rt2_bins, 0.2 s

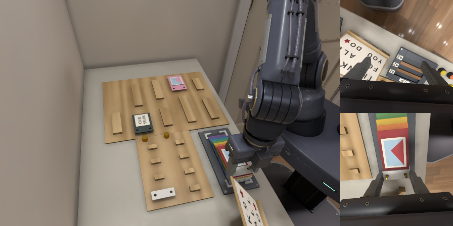R 413 -85 56, 0 0 -100, -93 35 0, 58. L 460 183 196, 0 0 -100, 0 100 0, 110. Base. Camera 747 60 551, -42 -58 -70, -83 56 3

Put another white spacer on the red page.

0 128 128 125 128 128 128 133 128 128 128 128 128 128 0 128 128 128
